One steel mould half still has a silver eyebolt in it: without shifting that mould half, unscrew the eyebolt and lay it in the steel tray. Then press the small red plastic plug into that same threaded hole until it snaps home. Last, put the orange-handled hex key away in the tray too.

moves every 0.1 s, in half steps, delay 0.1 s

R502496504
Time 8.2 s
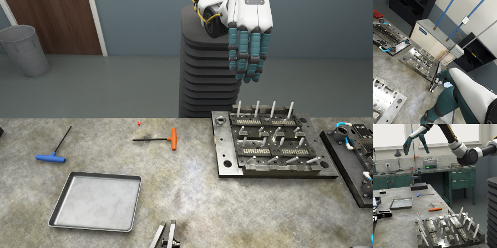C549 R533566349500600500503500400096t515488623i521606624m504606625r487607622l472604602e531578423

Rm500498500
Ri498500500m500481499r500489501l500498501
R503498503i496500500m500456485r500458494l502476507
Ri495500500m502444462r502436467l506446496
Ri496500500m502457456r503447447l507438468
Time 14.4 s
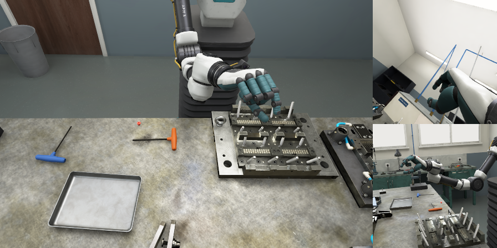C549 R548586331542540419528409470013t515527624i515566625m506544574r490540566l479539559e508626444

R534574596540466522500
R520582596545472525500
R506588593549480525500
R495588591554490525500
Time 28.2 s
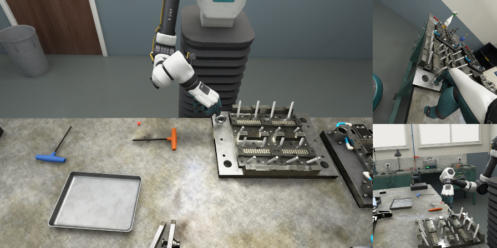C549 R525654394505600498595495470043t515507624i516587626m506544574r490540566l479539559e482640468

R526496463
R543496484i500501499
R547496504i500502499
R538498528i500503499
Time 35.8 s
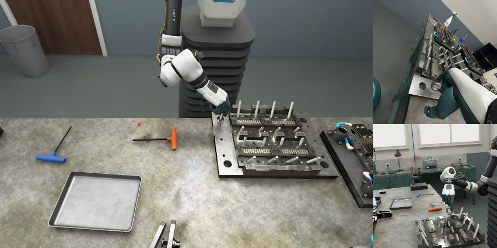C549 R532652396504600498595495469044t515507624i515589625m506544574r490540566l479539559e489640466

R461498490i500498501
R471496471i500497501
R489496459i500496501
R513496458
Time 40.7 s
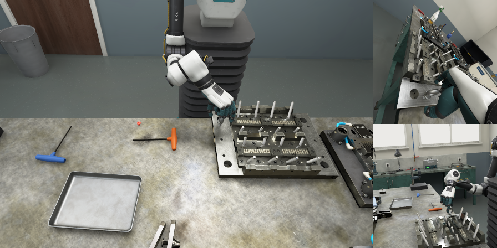C549 R538653390508599486588487454043t515507625i515587626m506543574r491540566l479539559e495642472

R465494467506486504500
R450492478506490504500
R442492492503492503500
R450496516
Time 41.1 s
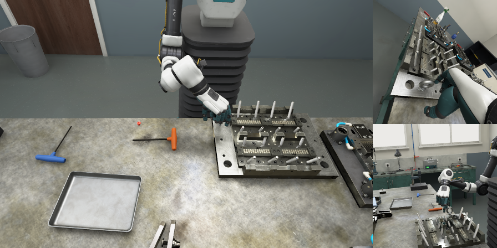C549 R532653384506599491592491462043t515507625i515587626m506543574r491540566l479539559e489639463

R468496533
R492498534
R509498522
R523498508
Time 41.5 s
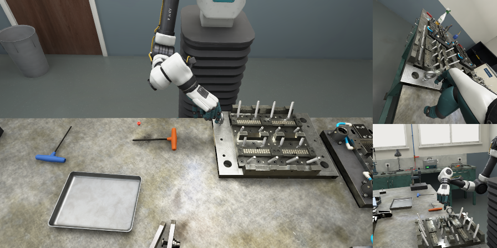C549 R524653388506599491593492463043t515507625i515587626m506543574r491540566l479539559e481639466

R528498499
R527498497
R526496500
R520496502
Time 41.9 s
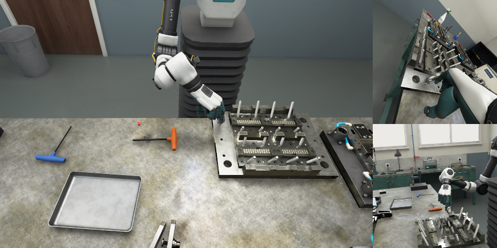C549 R529653389506599492593492463043t515507625i515586626m506543574r491540566l479539559e485640466

R515496505
R510498504i500501499
R508498503
R512498497500498500500
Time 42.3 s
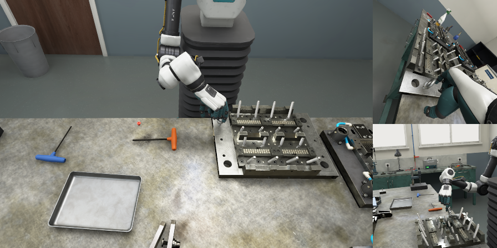C549 R531653389506599492593492463043t515507625i515586626m506543574r491540566l479539559e488640466

R518498492497498499500
R528498495495496498500
R531498502494496496500
R527498513494494496500i500499501
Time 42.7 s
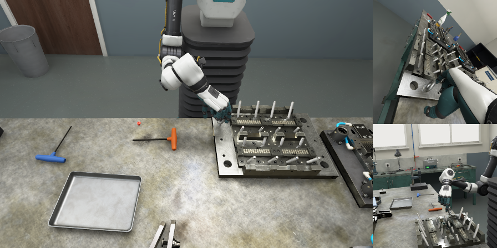C549 R534653388506599490593490464043t515507625i515587625m506543574r491540566l479539559e491640466

R520498518494496496500
hold
R505498507
hold
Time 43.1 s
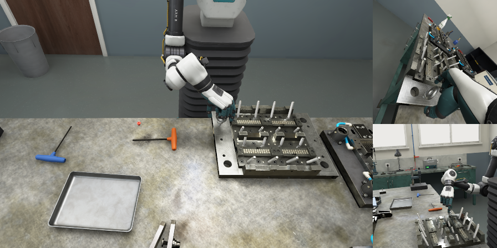C549 R538653390509599487594487467043t515507625i515586626m506543574r491540566l479539559e494641469

hold
R503498501500506500500t500504500i500497500
R503498503500512500500
R503498503500518500500i500497500
R503496503500522500500t500499500i500501500
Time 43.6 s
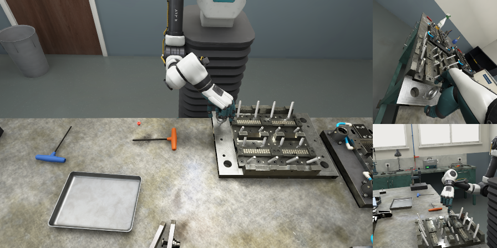C549 R538653390509599487592487464039t515509625i515584626m506543574r491540566l479539559e494641470

R503496501500524500500t500513499i501487499m500500499r499500499l500500499
R503496501500524500500t500502500i500498500m499500500r499500500l500499500
R501498502500520500500t501522497i502478497m500500499r500500499l500500499
R501498502498516501500t500495500i500505500m500500501r500500501l500500501
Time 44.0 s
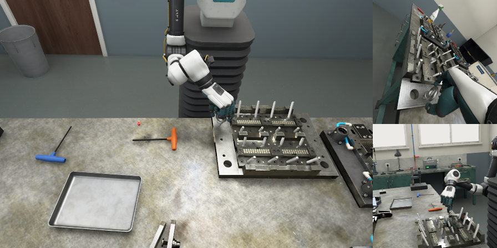C549 R538653390507599486586487451028t515517624i516576625m506543574r490540565l479539559e496643473

R503498501498510501500
Rt500491500i499508500
Rt500495500i499504500
Rt500499500
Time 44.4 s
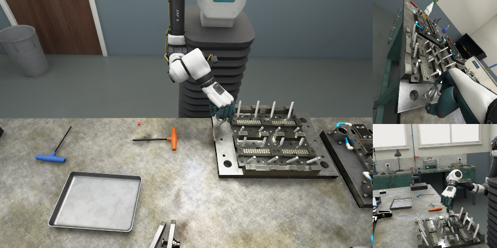C549 R538653390506599485582487445034t515513624i515581625m506543574r490540566l479539560e497643475

Ri500499500
R501498502500502500500t500512500i500488500
R501498502500504500500t500512500
R503498501500504500500t500506500i501496500m500500499r500500499l500500499
Rt500508498i501491498m500500497r500500497l500500497
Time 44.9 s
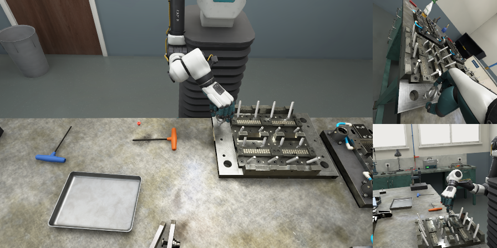C549 R538653390506599485582487444026t515519624i515575626m506543575r490540566l479539560e497643476

R503498501500502500500t501515497i502485497l501500497
Rt502516497i502485497m500500497r500500497
Rt502518497i502483497m500500497r500500497l501501497
Ri502483496m500500497
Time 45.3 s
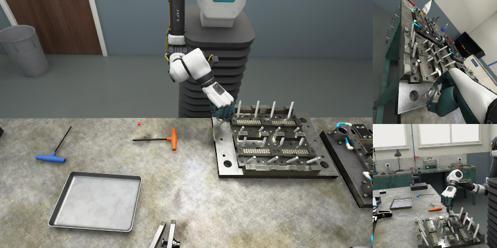C549 R538653390506599485581487442024t515520624i515574625m506543572r490540563l479539557e498643476

Rm500500497r500500497
R503496501500496500500m500500497r500500497l500500498
R501496502500484500500
R501496502500470500500t502518496m500500497r500501497l500500498
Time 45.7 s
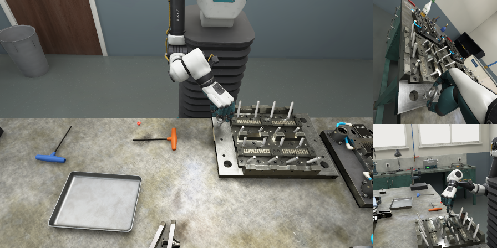C549 R538653390506599485581486444024t515520624i515574625m506544567r490540559l479540554e498643476

R501498502500464500500
R501496502500462500500m500500497l500501498
R501496502501464502500
R501496502501464502500m500501498r500501499
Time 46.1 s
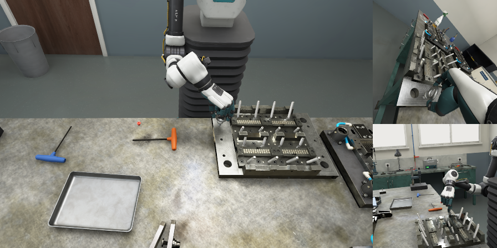C549 R538653390509599486592486464023t515521624i515574625m506544564r490541557l478541552e494642471

R501496502500464500500
R501496502500462500500
R501496502500462500500r499502499l500501500
R501496502501464502500
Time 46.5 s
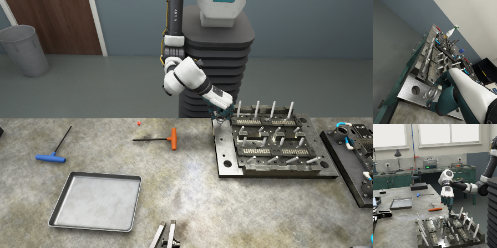C549 R538653390512599489598486487024t515521624i515574625m506545563r490542556l478541551e493640465

R501496502501464502500
R502496504501464502500
R499496503500464500500
R501496502500466500500
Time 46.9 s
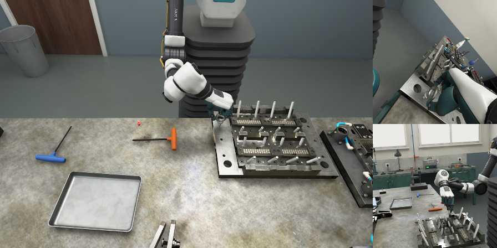C549 R538653390514599492599487510024t515521624i515574625m506545563r490543556l478542551e494637458

R501496502500478500500
R501494502
R501486502500498500500
R501480502
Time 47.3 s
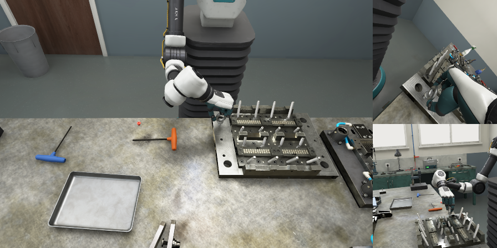C549 R538653390515599494597487522023t515521624i515575625m506545563r490543556l478542551e494634454

R501472502
R501474502t501510498i501492499m500501500
R503480501t498487503i498511503m500499508r500498507l501498506
Ri498512504
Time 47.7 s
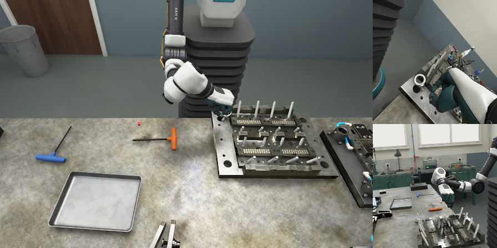C549 R538649390515599494596486523000t517539621i517557622m506545563r490543556l478542551e494634453

R503496503i498512503
hold
Rt500504501i499498500m500500504r500499504l500499503
R503498503502504499500t500506501i499495500
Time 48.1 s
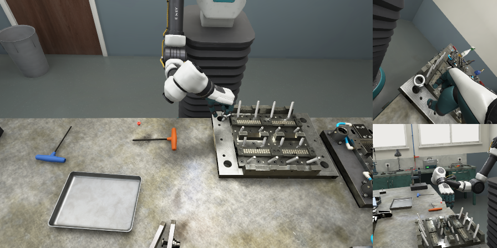C549 R538648390515599494596486523018t515524624i515570625m506543571r490541563l479540557e495633453

R507498506504510498500t500506500i500495500
R510498509507518497500
R514496514511526495500t501515496i502486496m500500499r500500498l501500499
R515496515513530495500t500503499i500496499m500501500r501500500l501500500
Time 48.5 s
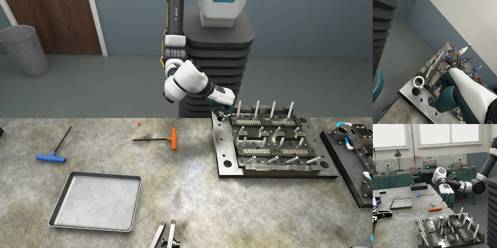C549 R539648391516599496598485515009t515530624i515565625m506543574r490540566l478539560e495634454

R516498517515532494500t501512496i502487496m500500498r500500498l501500498
R517498515515532494500t500493502i499506502m500500501r500500501l500500501
R517498515515532494500
R517498515513532495500l500500501
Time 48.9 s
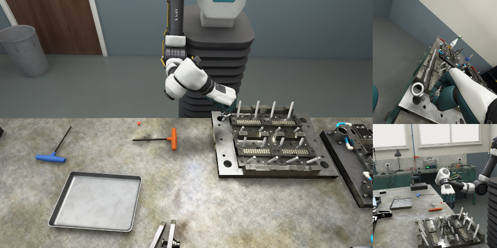C549 R542648394520598502598480493000t515537623i516557624m506543573r490540565l479539559e495637459

R516500517514532496500
R516500517515532494500
R516500517515532494500
R516506517515532494500
